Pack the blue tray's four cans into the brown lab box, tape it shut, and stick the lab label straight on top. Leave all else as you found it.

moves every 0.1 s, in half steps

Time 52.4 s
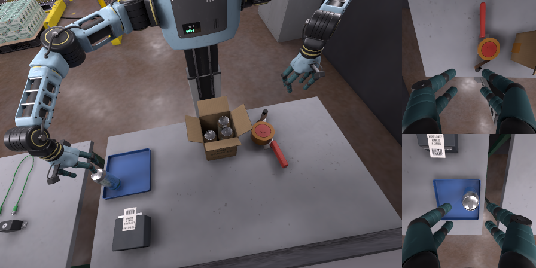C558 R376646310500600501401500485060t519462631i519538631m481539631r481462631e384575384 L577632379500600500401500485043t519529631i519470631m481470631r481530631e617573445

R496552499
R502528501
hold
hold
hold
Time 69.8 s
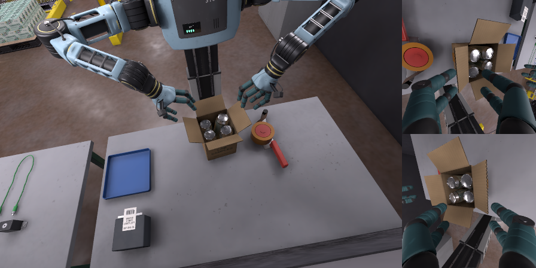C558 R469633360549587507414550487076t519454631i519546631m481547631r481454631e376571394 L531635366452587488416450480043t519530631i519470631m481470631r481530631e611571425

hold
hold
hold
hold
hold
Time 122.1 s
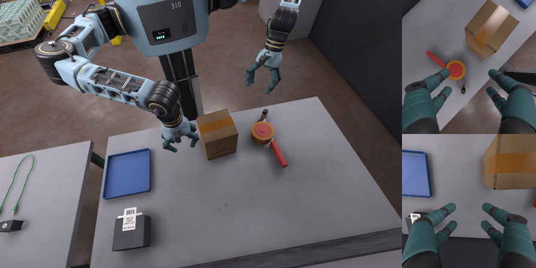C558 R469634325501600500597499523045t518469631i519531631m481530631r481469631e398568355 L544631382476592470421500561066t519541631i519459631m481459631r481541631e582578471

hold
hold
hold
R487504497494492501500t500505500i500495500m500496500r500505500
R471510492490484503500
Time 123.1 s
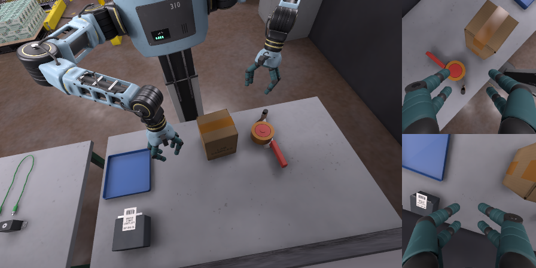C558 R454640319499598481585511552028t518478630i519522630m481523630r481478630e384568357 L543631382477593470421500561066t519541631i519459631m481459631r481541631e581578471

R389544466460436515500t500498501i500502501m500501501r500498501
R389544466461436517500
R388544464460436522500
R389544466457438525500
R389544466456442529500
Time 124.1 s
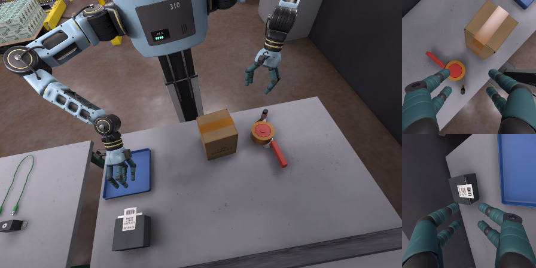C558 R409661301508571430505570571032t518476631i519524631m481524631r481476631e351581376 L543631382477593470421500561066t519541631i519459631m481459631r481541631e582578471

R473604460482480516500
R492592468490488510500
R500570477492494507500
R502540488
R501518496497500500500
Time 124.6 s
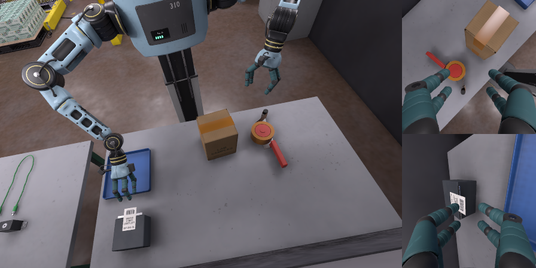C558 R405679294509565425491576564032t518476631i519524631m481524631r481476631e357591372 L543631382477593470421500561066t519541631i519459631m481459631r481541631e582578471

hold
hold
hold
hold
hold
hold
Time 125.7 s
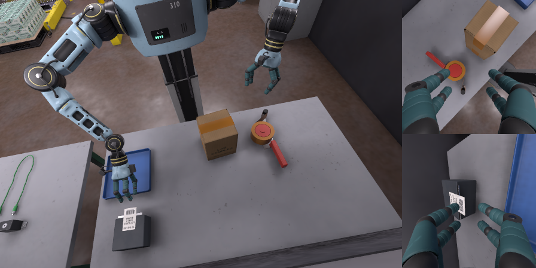C558 R406680293510565424492576564032t518476631i519524631m481524631r481476631e358591371 L543631382477593470421500561066t519541631i519459631m481459631r481541631e582578471

R504524470
R508530455498500499500
R509526451
R507516452
R506506457
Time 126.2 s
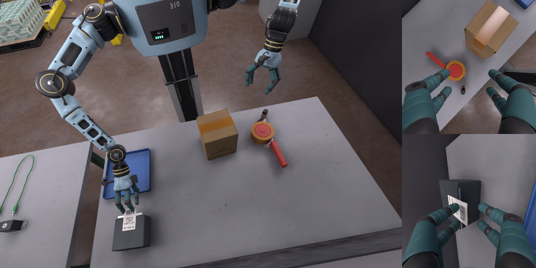C558 R407685283510564424492577564032t518476631i519524631m481524631r481476631e366596367 L543631382477593470421500561066t519541631i519459631m481459631r481541631e582578471

R502500471
hold
hold
hold
Rt500508500i500492500m500493500r500508500
Rt500515500m500492501r500508501
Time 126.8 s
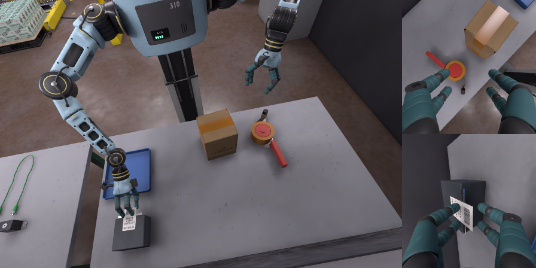C558 R408685280510564424492577564026t518479631i519521631m481522631r481479631e368597366 L543631382477593470421500561066t519541631i519459631m481459631r481541631e581578471

Rt500515500i500491501m500492501r500509501
Rt500511499i500491499m500491500r500509499
Ri500490499m500490499r500511498
Rt500506498i500491498m500490498
Rt501508498
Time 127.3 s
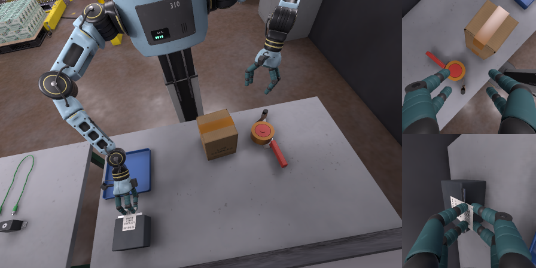C558 R408685280510564424492577563002t518491631i519510631m481510631r481491631e368596366 L543631382477593470421500561066t519541631i519459631m481459631r481541631e582578471

Rt501510497i500491498m500493499r500505499
Rt501511496i500489497m500492498r500507498
R499502502500500500500t500511495m500490497r500509498
Rt500511494i500488495m500489495r500511496
Rt499511493i500487494m500488494r500512495
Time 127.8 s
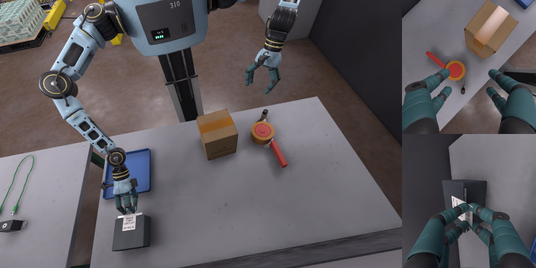C558 R408684280510563423492577563000t519493631i519507631m481507631r481492631e368596366 L543631382477593470421500561066t519541631i519459631m481459631r481541631e582578471

Rt499511492i500488494m500490494r500513494
hold
R497498510
R496486525t500499503i500500499m500499500r500501499
R495474539503500500500t501497504i500500498r500502498
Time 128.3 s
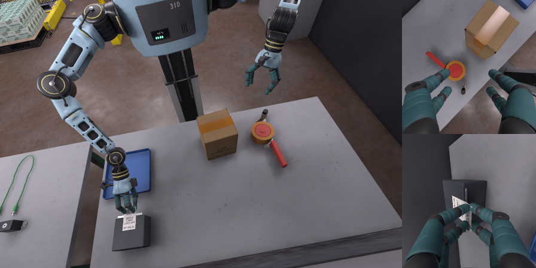C558 R408684281510564424492577563000t518494630i519507631m481507631r481493631e367596366 L543631381477593470421500561066t519541631i519459631m481459631r481541631e582578471

R493462553t502497505m500498499
R494448549t502497504i500499497r500504497
R495442539502500501500t501500501i500498498m500496498r500504497
R496426525t499502498i500498499m500496498r500505497
R497406513e465446518
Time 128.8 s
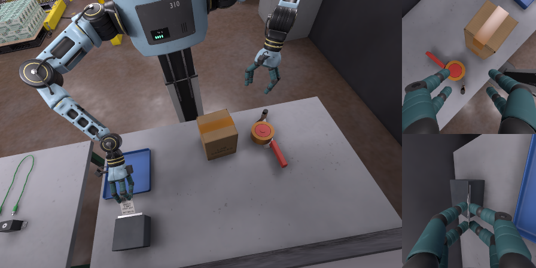C558 R406671290509565424492576564000t519492633i519506628m481507630r481493629e358588371 L543631382477593470421500561066t519541631i519459631m481459631r481541631e582578471

R499386504t498503495i500499502m500499500r500501502e464442523
R499374504t498502495i500497501r500502502e461446530
R499372504t498502494i500495501r500504501e461460536
R500374503t499503495i500495501m500497499
R500390500t501505498m500496499
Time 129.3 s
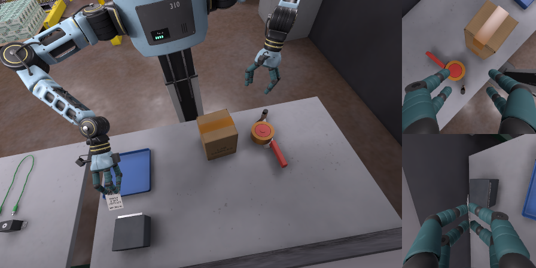C558 R406645291509565424492576564000t517492627i519505631m481508631r481494631e349578378 L543631382477593470421500561066t519541631i519459631m481459631r481541631e581578471

R500414500t502506501i500497499m500495498r500503498
R500442500
hold
R499486502
hold
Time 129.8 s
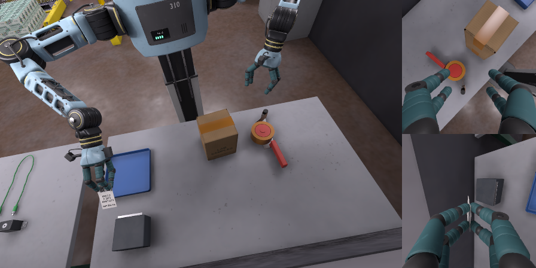C558 R406636291509565425492576564000t519495629i519508632m481507631r481494631e347575381 L543631382477593470421500561066t519541631i519459631m481459631r481541631e582578471

hold
hold
B499501499
B495505494
B486514485
R502496507 B476525474
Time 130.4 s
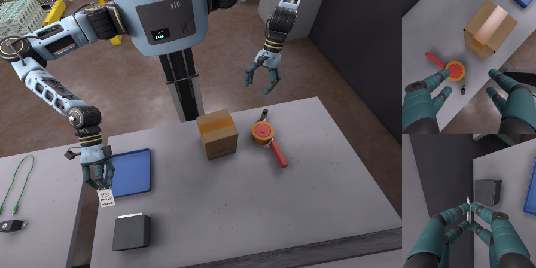C558 R404637293508565425493576565000t519495629i519508632m481507631r481494631e347575386 L543631382476593471422500563066t519541631i519459631m481459631r481541631e584578472

B468534464
B462540458
B459543455
B459543455
B462541457
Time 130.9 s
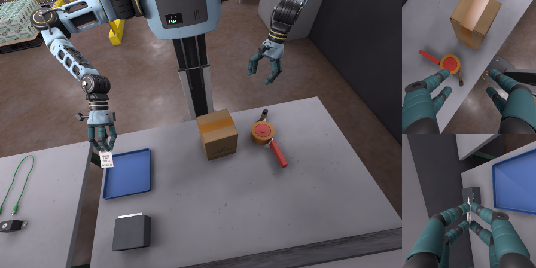C558 R397635330496565424503576564000t519495629i519508632m481507631r481494631e354575428 L548631396472592474433500574066t519541631i519459631m481459631r481541631e601578476

B467535462
B475527471
B484517481
B493507492
hold
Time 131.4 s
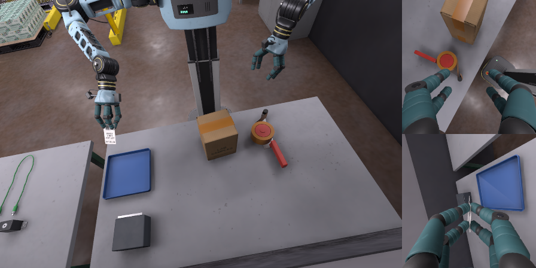C558 R395635350489564424509576564000t519495629i519508632m481507631r481494631e361575452 L551631402469592477440500580066t519541631i519459631m481459631r481541631e611578476

hold
hold
hold
hold
hold
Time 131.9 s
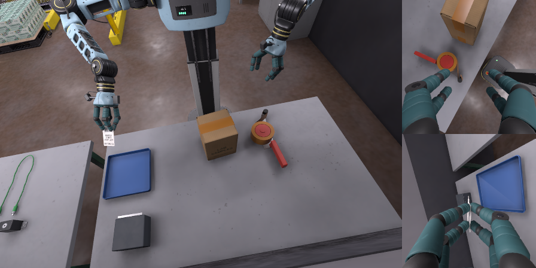C558 R394636349489565425509576564000t519495629i519508632m481507631r481494631e361575452 L550631401470593478440500580066t519541631i519459631m481459631r481541631e611578476

hold
hold
hold
hold
hold
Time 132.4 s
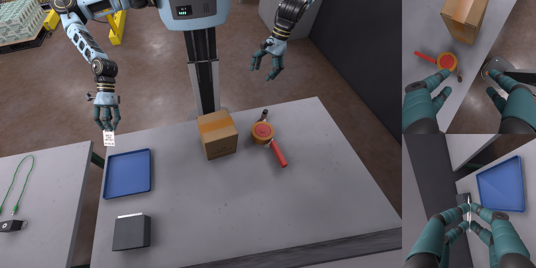C558 R394636349489565425509576564000t519495629i519508632m481507631r481494631e361575451 L550631401470593478440500580066t519541631i519459631m481459631r481541631e611578476

hold
R523498506500498500500 L497500490503492500500t500488500i500512500m500511500r500488500
R548500507500494500500 L493504474507480498500
R584502510503490500500 L486506453512466497500t500488500i500512500m500512500r500488500
R610502513503488500500 L483508435515454497500t500488500i500512500m500512500r500488500
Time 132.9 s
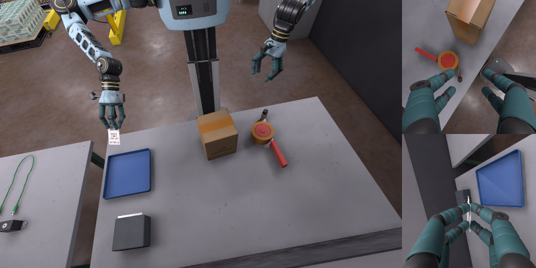C558 R401636350491565425507576565000t519495629i519508632m481507631r481494631e362575449 L549632397473594478433498574045t519530631i519469631m481469631r481531631e611577470

R627500517503486500500 L478510419518440494500t500488500i500512500m500513500r500488500
R633500519503484500500 L477512407521430493500t500488500i500512500m500513500r500488500
R635500520503484500500e546492432 L473512399519424492500t500497499i500506498m500507498r500494498
R635500520503484500500e554490428 L472512396517422491500t500488496i500519493m500520493r500481493e436484375
R635500520503484500500e563492427 L471512398515422491500t500496499i500506498m500507498r500494498e427482383
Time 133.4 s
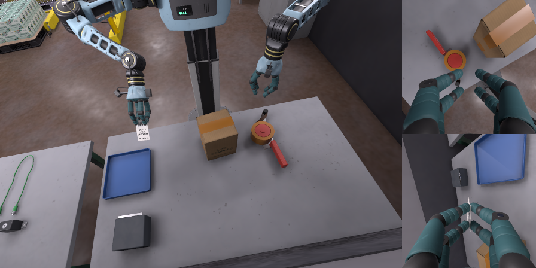C558 R430636353499567426500574567000t519495629i519508632m481507631r481494631e371574435 L545635377487598484405493532017t519517630i519484630m481484630r481517630e602574444

R635500520503484500500e569496429 L473510399512422489500t500487496i500518493m500519492r500482493e419484393
R635500520503484500500e575500432 L475508409509430489500t500503502i500494503m500494503r500505503e418494407
R635500520503484500500e579500435 L478508421507438491500t500497499i500506499m500506498r500494499
R635500520503484500500 L483506441503454492500t500507503i500490505m500490504r500508504
R636500521503484500500 L488504460502466494500t500504502
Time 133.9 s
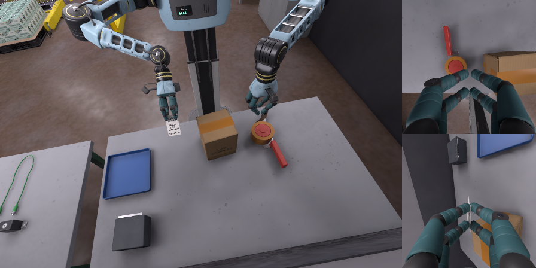C558 R459637357507569427492573568000t519495629i519508632m481507631r481494631e387574421 L540637358501599490402499482003t519511629i519492628m481493628r481508628e586573425

R636498521503484500500 L493502479
R636500521504484498500
R632498520501484498500 L500498500
R623500519501484498500
R602500517501488498500
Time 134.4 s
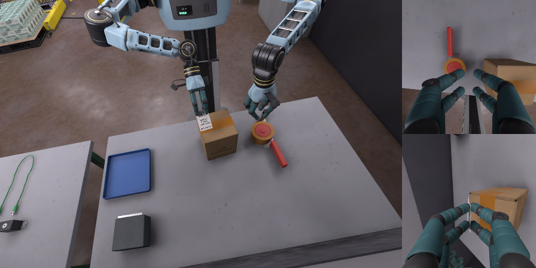C558 R489637361515570430484571568000t519495629i519508632m481507631r481494631e408576411 L540638355503599490403500475014t519515631i519485631m481485631r481515631e582573422

R575500511501490498500
R542498508
hold
hold
hold
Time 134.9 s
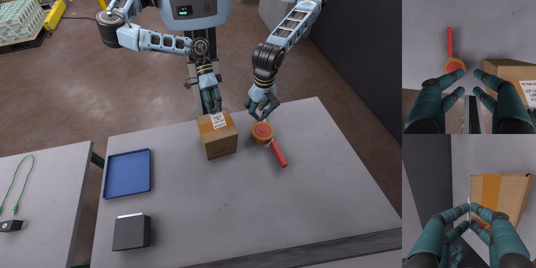C558 R499637362518571431482571568000t519495629i519508632m481507631r481494631e416577410 L540638355503599490403500475014t519515631i519485631m481484631r481515631e582573422

L498498503500498500500
hold
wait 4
L496498502
R496498502
hold
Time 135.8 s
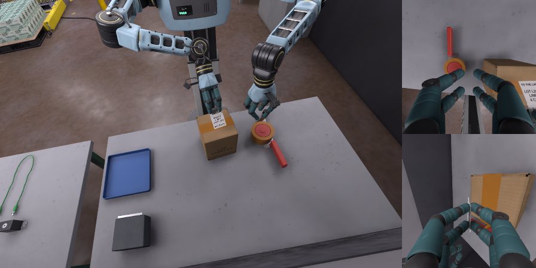C558 R499637362518570431482571568000t519495629i519508632m481507631r481494631e416577410 L539638354503599490404500474014t519515631i519485631m481484631r481515631e582573422

hold
R498500503
hold
L499498502
R498508503
R498526503
R498540503
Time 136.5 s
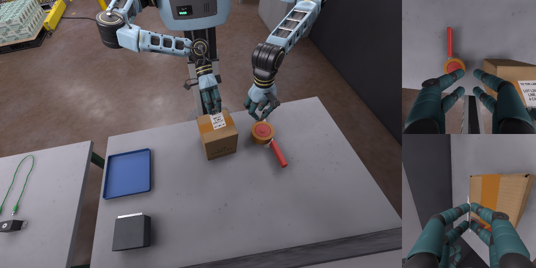C558 R498639362518570431482571568000t519495629i519508632m481507631r481494631e416578410 L539638354503599490404500474014t519515631i519485631m481484631r481515631e582573422

R496546505e511516499
R495544506502500501500e510520500 L492506501
R494540511504500501500e507520501 L480516499
R493536515506500502500e504518501 L467528499
R492536519507500501500e502516501 L457538496
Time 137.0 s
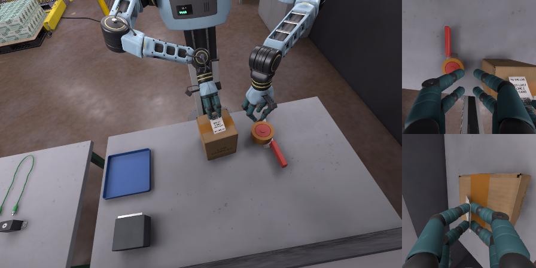C558 R498648363518572433481569569000t519495629i519508632m481507631r481494631e417582410 L537640354503599490404500474014t519515631i519484631m481484631r481515631e580573421

R494530518509500502500 L455538495
R495526516512500502500 L460534496
R496518512510500503500 L470524499
R498510509
R498502506 L493504502
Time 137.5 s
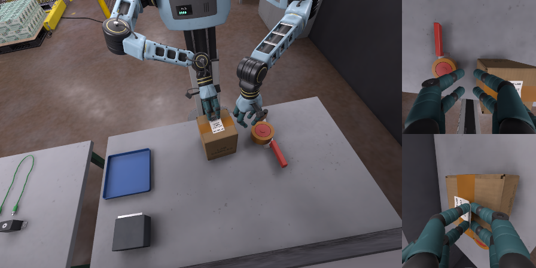C558 R497654366517576438480565574000t519495629i519508632m481507631r481494631e417583410 L530647353503599490403501474014t519515631i519484631m481484631r481515631e575576417

hold
hold
hold
R499500502500498500500 L480500499
R499500502500496500500 L463504496
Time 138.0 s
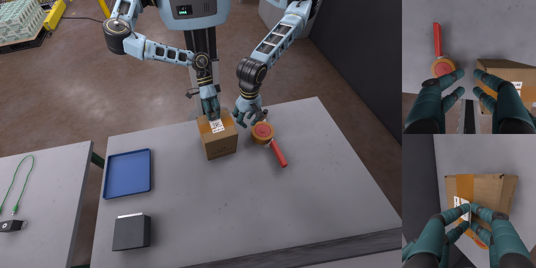C558 R497654366517577438479564574000t519495629i519508632m481507631r481494631e417583410 L529647352503599490404500474014t519515631i519484631m481484631r481515631e574577417

L445508492
L433512491500502500500
R496498502500498500500 L426514490
L425514489
L426512490
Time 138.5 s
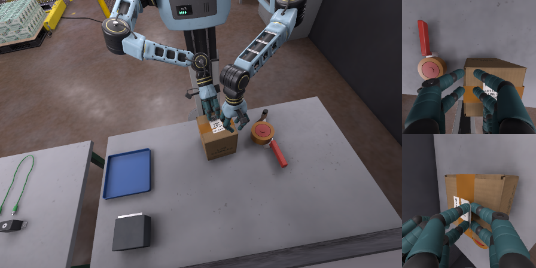C558 R497654366518577438478564574000t519495629i519508632m481507631r481494631e417583410 L517650350503600491403500474014t519515631i519484631m481484631r481515631e562579412

L428512491
L437510493
L449508493
L468510498
L484516500
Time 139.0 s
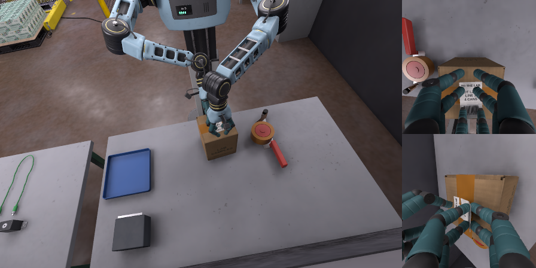C558 R497654366518577439478564574000t519495629i519508632m481507631r481494631e417583410 L503653347503600491403501474014t519515631i519484631m481484631r481515631e550582410

L496520502
L500520503
hold
L500506503499500502500
L500492503
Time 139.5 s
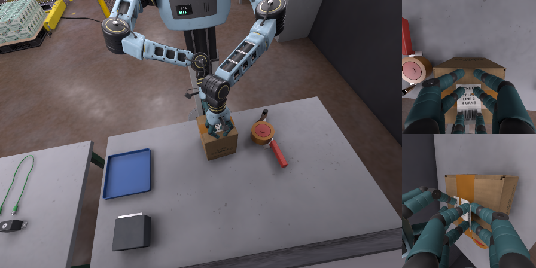C558 R497654366518577438478564574000t519495629i519508632m481507631r481493631e417583410 L502655347503599490403500474014t519515631i519484631m481485630r481515631e549583410

L501480506m500500501
L498478516
L494484526
L493492528
L495498522
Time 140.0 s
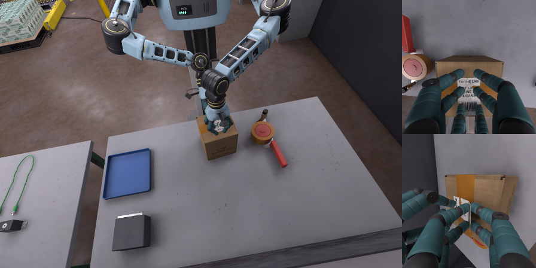C558 R497654366518577439478564574000t519495629i519508632m481507631r481493631e417583410 L502653350502599490403499474014t519515631i519484631m481484631r481515631e553581410

L497506513
L497514508
L499518504
L499520504
hold
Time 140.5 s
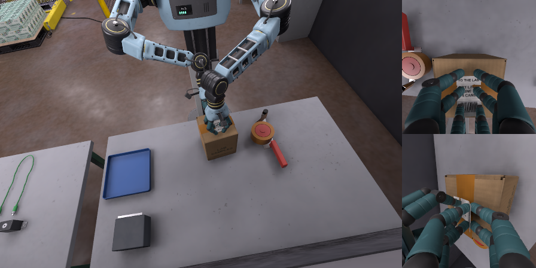C558 R497654366518577439478564574000t519495629i519508632m481507631r481493631e417583410 L501655352502599490403500474014t519515631i519484631m481485631r481515631e553582410

L499510504
hold
hold
R502496501t500501500i500499499m500499500r500500499 Lm500499501
R500494500t500501500i500499500m500499500r500499500
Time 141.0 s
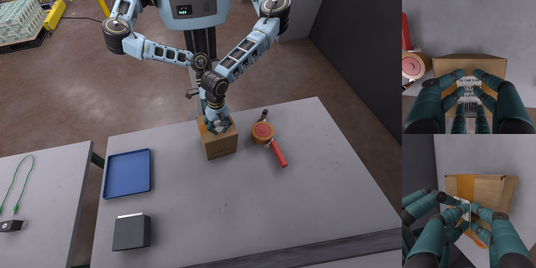C558 R497654366518577439478564574000t519495629i519508632m481507631r481493631e417583410 L501655352502600490403500474014t519515631i519484631m481485631r481515631e552582410

R501492498t500498500i500502500m500502500r500498500
R500492497t500495500i500504500m500504500r500496500 Lm500499501
R500490497t500488501i500512499m500511500r500489500 Lr500501501
R500490500t500476501i500525497m500522500r500478500
R499492502t500479501i500525496r500480500
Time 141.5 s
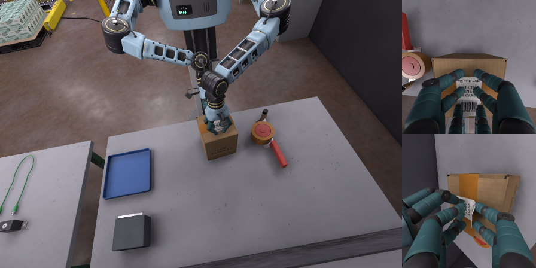C558 R497653365518577439478564574012t519488630i519516633m481514631r481487631e417583410 L501655352502600490403499474014t519515631i519484631m481485631r481515631e552582410

R498492503i500522495 Lm500498501
R495492506t500492500i500517496r500492500
R494492511i500515497m500505500r500494500
R493492512t500495500i500512499m500504500r500495500
R493494515i500510500m500502500r500499500 Lm500497502r500501501
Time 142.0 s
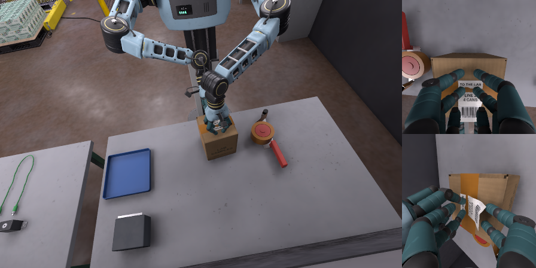C558 R497651366518577438478564573052t519469631i519537627m481531631r481468631e416582410 L501655352502600491403499474014t519515631i519484631m481486631r481515631e552583410

R495496516t500497501i500506502
R496498518t500500501i500502502 Lm500496502
R495498519t500502500i500500503
R494498521i500499503 Lr500502501
R493496525i500497503
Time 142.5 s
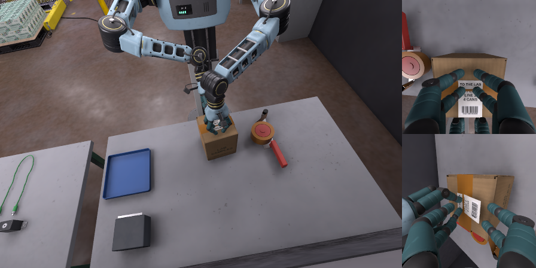C558 R496650370518577438478564573055t519468631i519540630m481532631r481468631e415581410 L501655352502600490403499474014t519515631i519484631m481486631r481515631e552583410

R490492528i500493501 Lm500495502
R482486529i500493500
R469478529
R446466529i500497500 Lm500494502
R426456526i500498500
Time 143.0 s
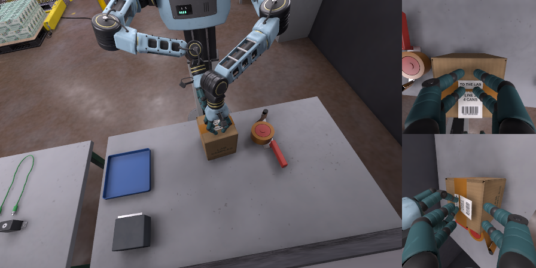C558 R491647376518577438478564573048t519469631i519533631m481532631r481468631e409579411 L501655352502600490403499474014t519515631i519484631m481486631r481515631e552583410

R407456511
R397460492
R392466475 Lr500503501
R391468467 Lm500493502
R393472464
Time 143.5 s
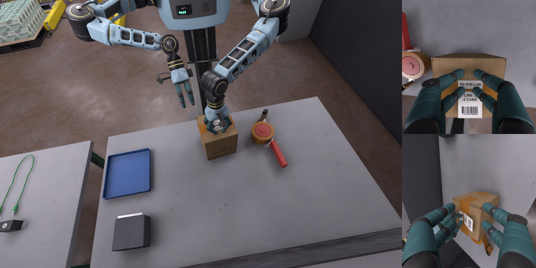C558 R469638374518577438478564573047t519469631i519532631m481532631r481468631e387573420 L501655352502600490403499474014t519515631i519484631m481485631r481515631e552583410

R401474467
R422480473
R444484481 Lr500504501
R467490490 Lm500493502
R487494494
